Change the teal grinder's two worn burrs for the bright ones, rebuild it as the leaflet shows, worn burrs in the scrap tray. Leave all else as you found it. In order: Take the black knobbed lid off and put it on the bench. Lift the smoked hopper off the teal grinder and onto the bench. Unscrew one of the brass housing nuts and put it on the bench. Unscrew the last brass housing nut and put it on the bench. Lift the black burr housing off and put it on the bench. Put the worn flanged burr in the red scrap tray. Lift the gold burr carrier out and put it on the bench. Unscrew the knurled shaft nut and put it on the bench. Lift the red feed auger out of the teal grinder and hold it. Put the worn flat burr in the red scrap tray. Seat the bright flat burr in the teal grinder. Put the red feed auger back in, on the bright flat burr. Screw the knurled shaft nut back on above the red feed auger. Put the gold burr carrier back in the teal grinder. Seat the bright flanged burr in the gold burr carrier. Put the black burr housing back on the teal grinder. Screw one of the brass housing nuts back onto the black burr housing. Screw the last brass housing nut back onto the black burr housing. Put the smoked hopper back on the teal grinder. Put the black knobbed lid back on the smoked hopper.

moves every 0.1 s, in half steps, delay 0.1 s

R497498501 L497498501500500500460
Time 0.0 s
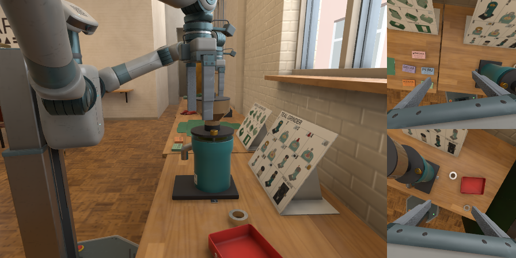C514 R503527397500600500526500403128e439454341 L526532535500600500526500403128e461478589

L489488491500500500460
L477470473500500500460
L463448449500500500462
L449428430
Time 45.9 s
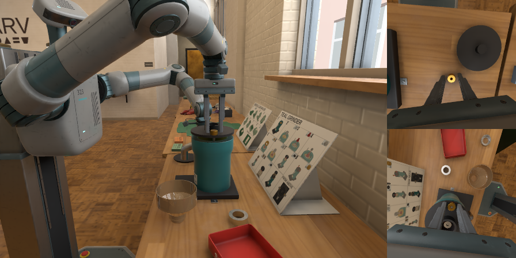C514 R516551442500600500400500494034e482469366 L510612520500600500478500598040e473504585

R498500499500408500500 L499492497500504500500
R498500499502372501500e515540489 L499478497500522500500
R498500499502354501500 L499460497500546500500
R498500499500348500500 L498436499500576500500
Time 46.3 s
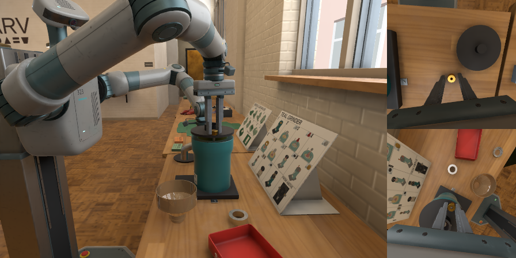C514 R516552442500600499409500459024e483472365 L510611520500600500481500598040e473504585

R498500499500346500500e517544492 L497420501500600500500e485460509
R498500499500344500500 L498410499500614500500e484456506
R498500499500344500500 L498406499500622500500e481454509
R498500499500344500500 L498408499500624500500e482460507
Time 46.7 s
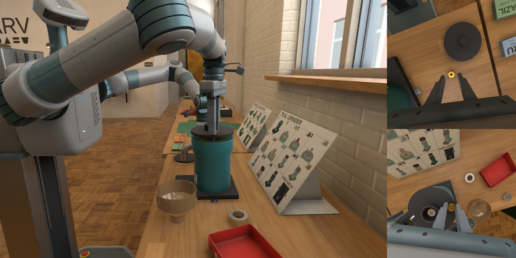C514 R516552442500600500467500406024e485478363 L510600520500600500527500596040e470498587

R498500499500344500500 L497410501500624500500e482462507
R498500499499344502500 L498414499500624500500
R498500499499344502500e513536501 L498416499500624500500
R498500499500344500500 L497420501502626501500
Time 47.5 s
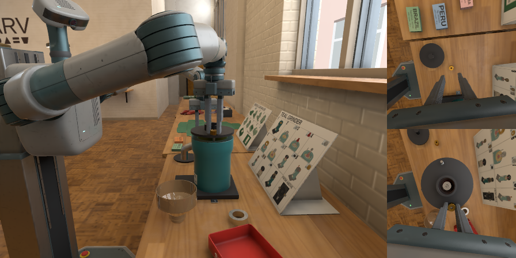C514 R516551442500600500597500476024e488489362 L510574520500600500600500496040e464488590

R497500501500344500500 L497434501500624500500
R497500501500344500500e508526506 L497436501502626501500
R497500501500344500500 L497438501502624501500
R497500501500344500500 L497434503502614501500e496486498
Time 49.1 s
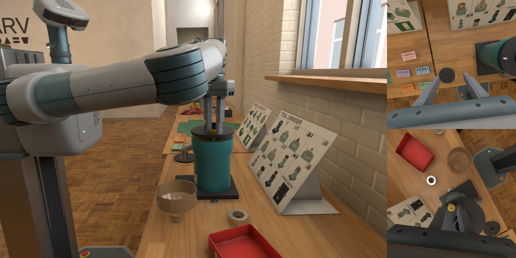C514 R516552442500600500429500570032e491501362 L510541526500600500500500400074e458480593

R497498497500654500500e496476500
R496498498500656500500
R498498499501656498500
R498496499501654498500
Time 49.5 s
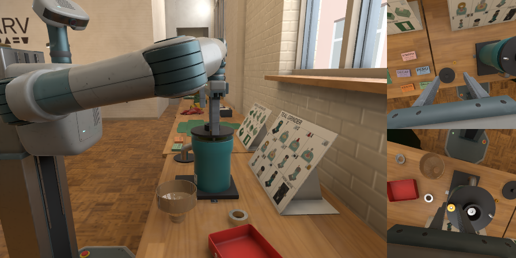C514 R516552442500600500501500600032e491497362 L510541526500600500500500400074e458480593

R498498499501654498500e496478500
R497498497500654500500
R497498497500656500500
R496498498500656500500e495476502
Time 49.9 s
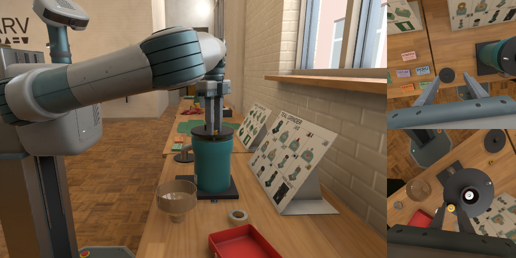C514 R516552442500600500575500567032e490494362 L510541526500600500500500400074e458480593

R498498499500656500500
R498498499500654500500e493472501
R498498499501654498500
R497498497501654498500
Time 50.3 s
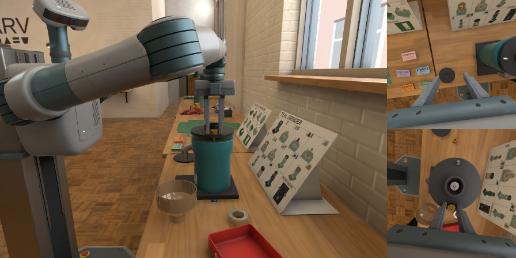C514 R516552442500600500599500489032e489490362 L510541526500600500500500400074e458480593

R499498497501656498500e492470503
R497498497502656501500
R498498499502656501500
R496498498502654501500e491470505
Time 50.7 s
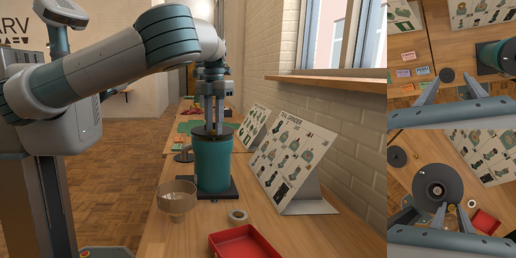C514 R516552442500600500559499419032e487485362 L510541526500600500500500400074e458480593

R498498499500654500500
R498498499500654500500
R498498499501656498500e489464511
R499498497501656498500
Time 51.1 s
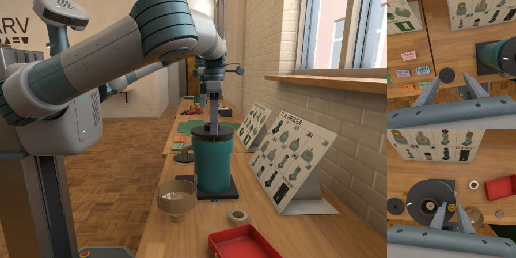C514 R516552442500600500481500402032e486480363 L510541526500600500500500400074e458480593

R497498497501656498500
R497498497500654500500e486462512
R497498497500646500500
R498498499500608500500
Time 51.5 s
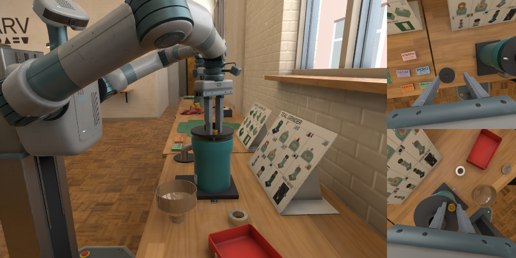C514 R516552442500600500414500448032e484474364 L510541526500600500500500400074e458480593

R498498499501564498500
hold
hold
hold
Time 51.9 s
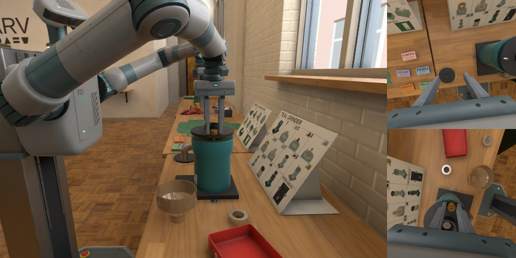C514 R516552442500600500400500493032e482470365 L510541526500600500500500400074e458480593

hold
R498498499500454500483
R498498499500408500500e511528494
R498498499500370500500
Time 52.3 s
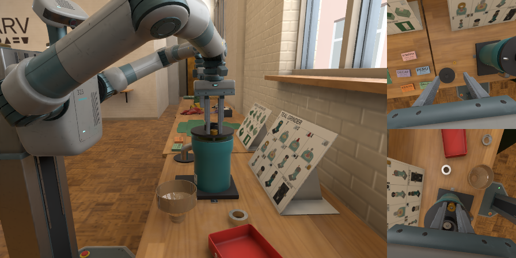C514 R516552442500600500401500490024e482470365 L510541526500600500500500400074e458480593

R498498499499354502500
R498498499499348502500e517542492
R498498499499346502500
R498498499499344502500
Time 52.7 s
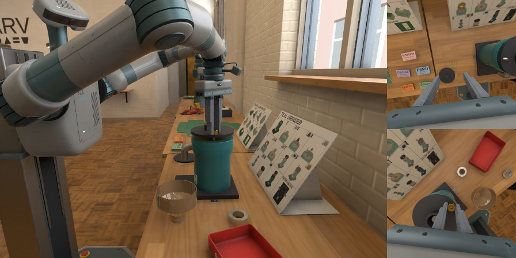C514 R516552442500600500432500427024e484476363 L510541526500600500500500400074e458480593

R498498499499344502500e515542496
R498498499500344500500
R498498499500346500500e512534498
R500498500500346500500
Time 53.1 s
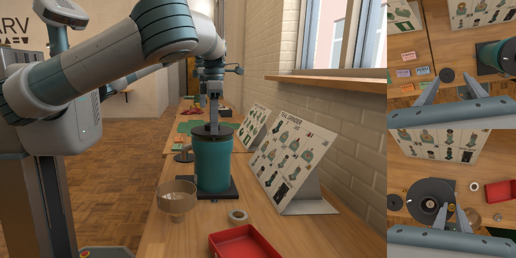C514 R516552442500600500509500400024e486482362 L510541526500600500500500400074e458480593

R500498500500344500500
R500498500500344500500e510532502
R500498500500344500500
R499498502500346500500
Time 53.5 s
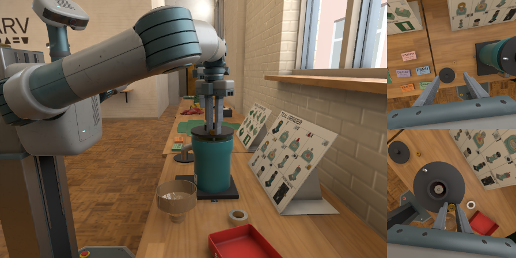C514 R516552442500600500579500439024e488487362 L510541526500600500500500400074e458480593

R497498501500346500500e509528504
R497498501500346500500
R497498501500344500500
R497498501500344500500
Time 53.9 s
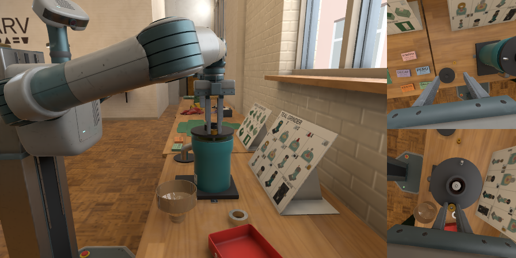C514 R516552442500600500598500517024e489491362 L510541526500600500500500400074e458480593

R497498501500344500500e508526506
R497498501500344500500
R497498501499344502500
R497498501499344502500e508524508
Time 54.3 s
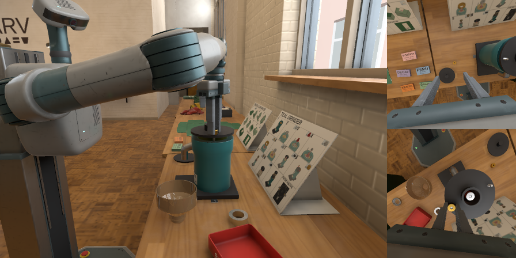C514 R516551442500600500553500585024e490495362 L510541526500600500500500400074e458480593

R497498501500344500500
R497498501500346500500
R497498501500346500500e506520507
R498498499500346500500
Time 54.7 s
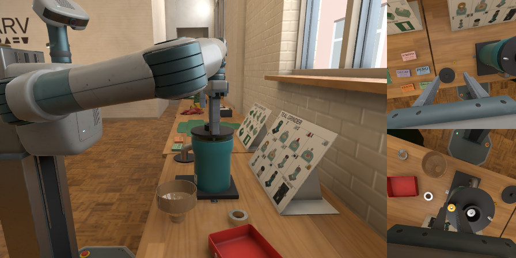C514 R516551442500600500473500596024e491499362 L510541526500600500500500400074e458480593

R498498499500360500500
R498498499500436500500
R498498499500526500510e499494502
R498498499500600500508
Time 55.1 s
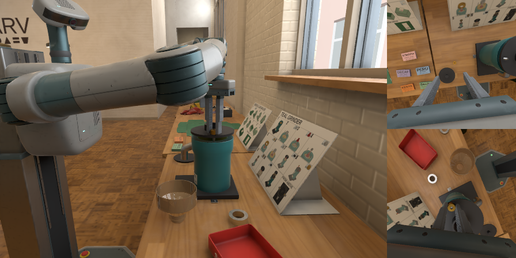C514 R516551442500600500416500555024e491502363 L510541526500600500500500400074e458480593

R498498499500636500500
R496498498500650500500
R497498497500654500500e496480498
R497498497500654500500
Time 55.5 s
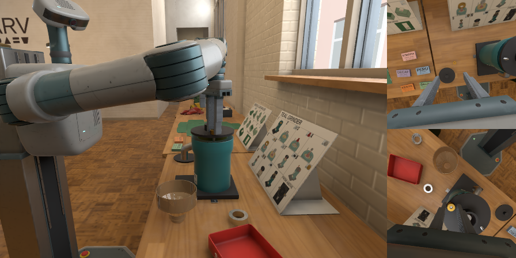C514 R516551442500600500461500592032e491499362 L510541526500600500501500400074e458480593

R498498499501654498500
R496498498500654500500e496478500
R498498499500654500500
R499498497500656500500
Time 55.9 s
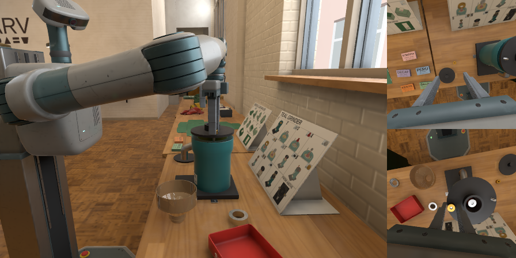C514 R516551442500600500541500591032e490496362 L510541526500600500500500400074e458480593

R499498497500656500500e495476502
R496498498500656500500
R496498498500654500500
R496498498500654500500e494472504
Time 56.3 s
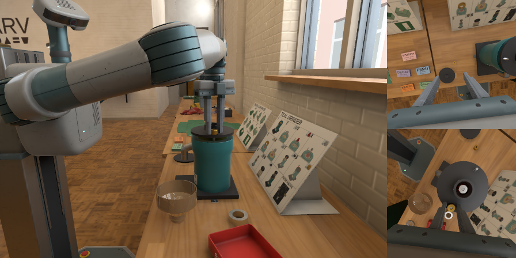C514 R516551442500600500595500531032e489492362 L510541526500600500500500400074e458480593

R498498499500654500500
R499498497500656500500
R498498499501656498500
R497498497500656500500e492470503
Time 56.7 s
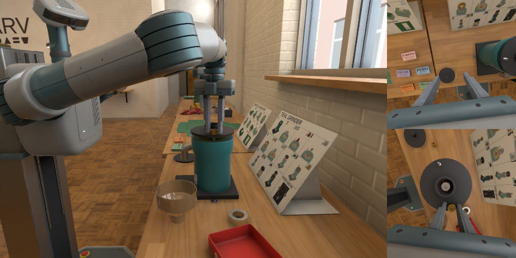C514 R516551442500600500587500451032e488487362 L510541526500600500500500400074e458480593

R496498498500654500500
R498498499500654500500
R498498499501654498500e491468507
R499498497501656498500
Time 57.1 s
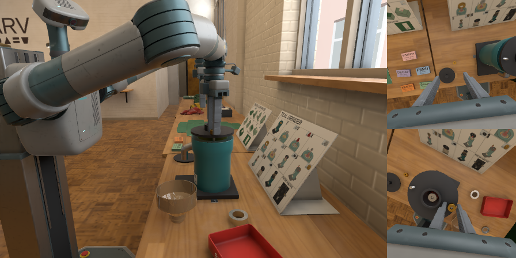C514 R516551442500600500522500402032e487483362 L510541526500600500500500400074e458480593

R497498497501656498500e488464508
R497498497500656500500
R498496499502654501500e487462510
R499498497502654501500
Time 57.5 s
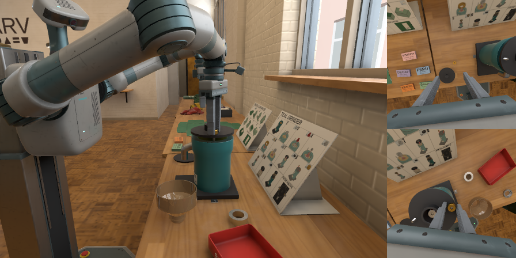C514 R516551442500600500442500418032e485477363 L510541526500600500500500400074e458480593

R498498499501648498500
R499498497501610498500
hold
hold
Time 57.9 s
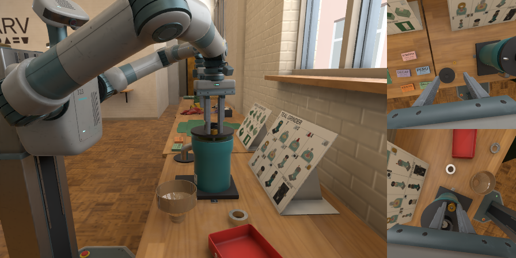C514 R516551442500600500402500482032e483471365 L510541526500600500500500400074e458480593

hold
hold
R496498498
R496498498500500500500
R496498498500492500483
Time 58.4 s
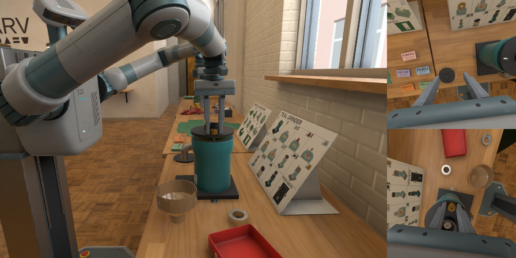C514 R516551442500600500400500494032e482470365 L510541526500600500500500400074e458480593

R498498499500454500500e506512501
R498498499500410500500
R498498499500374500500
R498498499500356500500e516542494
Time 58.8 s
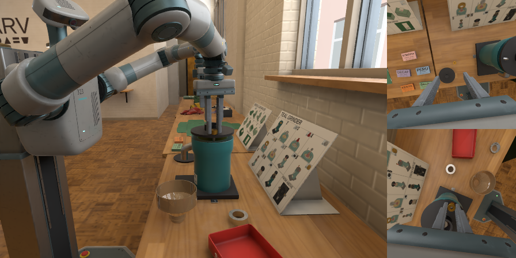C514 R516551442500600500405500467024e483471364 L510541526500600500500500400074e458480593

R498498499500348500500
R498498499500346500500
R498498499500344500500e515540496
R498498499500344500500
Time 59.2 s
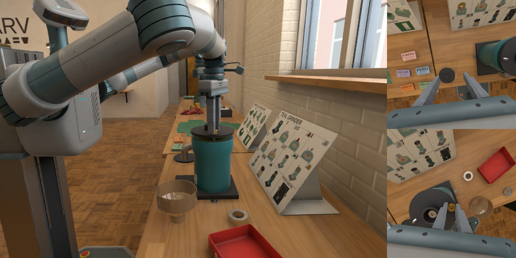C514 R516551442500600500458500409024e485478363 L510541526500600500500500400074e458480593

R498498499500346500500
R498498499500346500500e513536501
R498498499500346500500
R498498499498344499500
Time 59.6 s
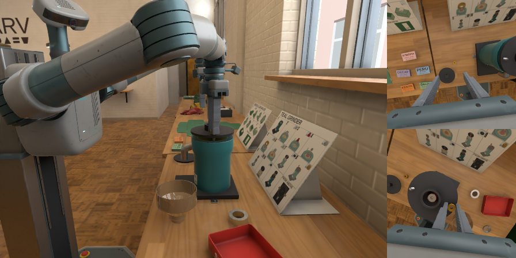C514 R516551442500600500539500408024e487483362 L510541526500600500500500400074e458480593

R498498499498344499500e512532503
R498498499500344500500
R497498501500344500500
R497498501500346500500e509528504
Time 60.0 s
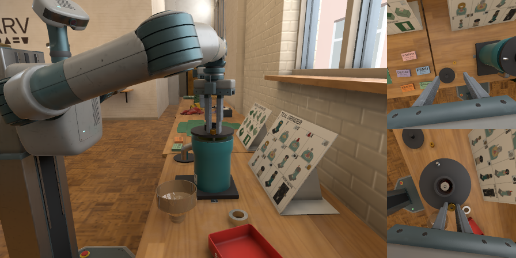C514 R516551442500600500594500467024e488488362 L510541526500600500500500400074e458480593

R497498501500346500500
R497498501500346500500
R497498501500344500500e507528503
R497498501500344500500
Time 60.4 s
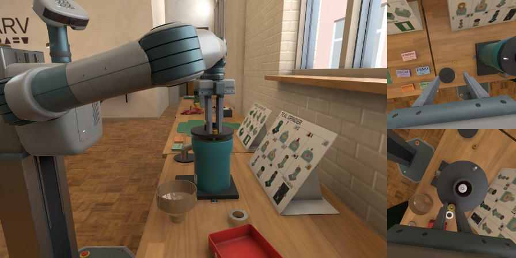C514 R516551442500600500588500547024e489493362 L510541526500600500500500400074e458480593

R497498501500344500500
R497498501500344500500e507524505
R497498501500344500500
R497498501500344500500
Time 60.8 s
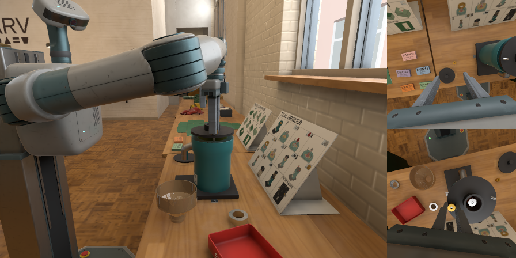C514 R516551442500600500525500597024e490497362 L510541526500600500500500400074e458480593

R497498501500346500500e506520507
R497498501500346500500
R498498499500346500500
R498498499500360500500
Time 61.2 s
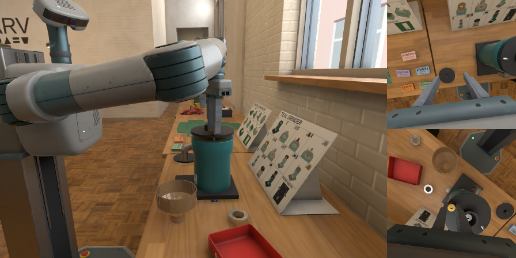C514 R516551442500600500445500584024e491500362 L510541526500600500500500400074e458480593

R498498499500436500500e503510503
R498498499500526500510
R498498499500598500508e497482501
R496500498500636500500
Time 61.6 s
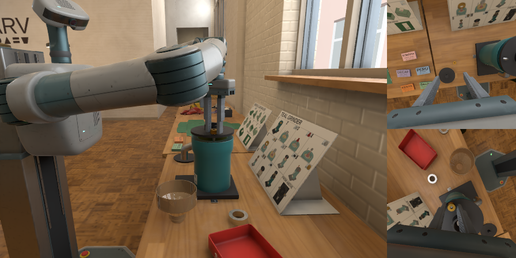C514 R516551442500600500423500564034e491502363 L510541526500600500500500400074e458480593

R496500498500650500500
R497498497500654500500
R497498497500654500500e496482498
R499498497500654500500
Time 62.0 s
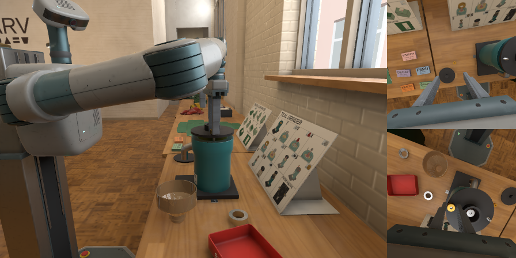C514 R516551442500600500491500600032e491499362 L510541526500600500500500400074e458480593

R498498499500654500500e496474500
R498498499500654500500
R498498499501654498500
R498498499500656500500e495476502
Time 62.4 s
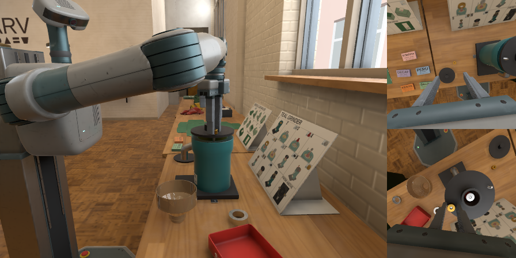C514 R516551442500600500567500574032e490495362 L510541526500600500500500400074e458480593

R496498498500656500500
R496498498500656500500
R499498497500654500500e493472501
R499498497500638500500
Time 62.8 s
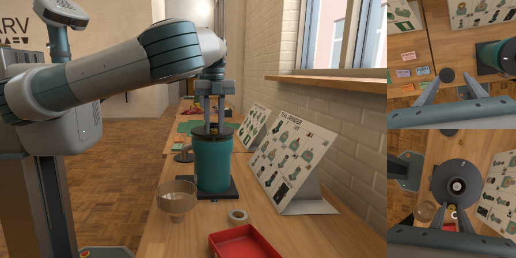C514 R516551442500600500600500500032e489491362 L510541526500600500500500400074e458480593

R499498497500562500500
R498496499500474500483
R496496498500400500500
R498496499500364500500e508528501
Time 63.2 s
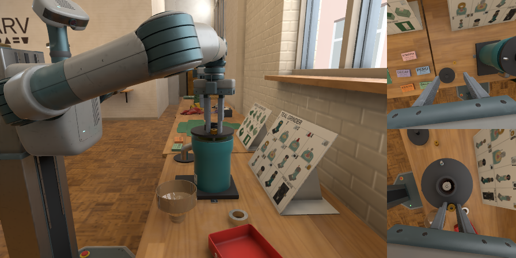C514 R516551442500600500596500472024e488488362 L510541526500600500500500400074e458480593

R498496499500350500500
R498496499500348500500
R498496499500346500500e507526503
R498494499500346500500
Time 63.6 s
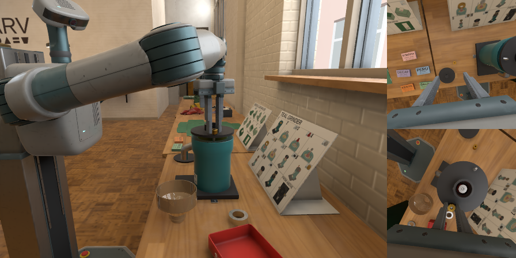C514 R516551442500600500588500548024e490493362 L510541526500600500500500400074e458480593

R498494499500346500500
R498494499500346500500e505518504
R498494499500346500500
R498492499500344500500
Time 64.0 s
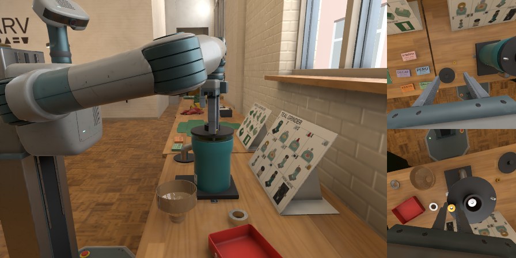C514 R516551442500600500525500597024e490496362 L510541526500600500500500400074e458480593

R500492500500344500500
R500492500500344500500e506520507
R498496499500346500500e506518507
R498498499500354500500
